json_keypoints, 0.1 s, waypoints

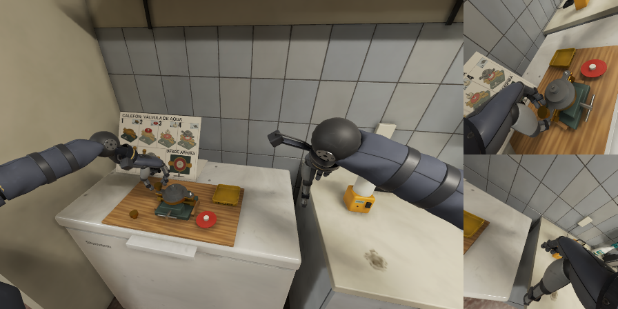R 560 5 222, 0 0 -100, 100 0 0, 96, tips 15 -12 123, 21 106 124, 4 106 125, -13 107 122, -28 104 102. L 495 491 119, -1 0 -100, -92 38 0, 29, tips 16 -25 125, 24 -69 125, 6 -69 125, -10 -41 66, -22 -39 59. Base. Camera 132 37 555, 78 34 -52, 40 -92 0
{"right": {"points": [560.3, 5.0, 341.9, 502.3, 5.0, 221.9, 618.3, 5.0, 222.0], "thumb": [14.9, -12.0, 123.1], "index": [21.1, 105.6, 124.2], "middle": [3.9, 106.3, 125.3], "ring": [-12.6, 106.7, 121.6], "little": [-28.2, 104.4, 102.2]}, "left": {"points": [495.3, 490.8, 238.7, 471.9, 500.1, 118.8, 517.4, 481.3, 118.6], "thumb": [15.6, -24.7, 124.5], "index": [23.8, -68.6, 125.5], "middle": [6.0, -69.1, 124.9], "ring": [-9.7, -40.6, 65.9], "little": [-21.6, -39.5, 59.1]}, "base": [0.0, 0.0, 0.000]}

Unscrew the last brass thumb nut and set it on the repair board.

{"right": {"points": [560.5, 5.0, 342.0, 502.5, 5.0, 222.0, 618.5, 4.9, 222.0]}, "left": {"points": [495.3, 490.0, 238.9, 484.4, 513.7, 119.1, 504.9, 467.9, 118.7], "thumb": [15.5, -24.0, 124.5], "index": [23.9, -68.0, 125.5], "middle": [6.0, -69.3, 125.9], "ring": [-9.7, -40.6, 66.0], "little": [-21.5, -39.2, 58.1]}, "base": [0.4, 0.0, 0.000]}
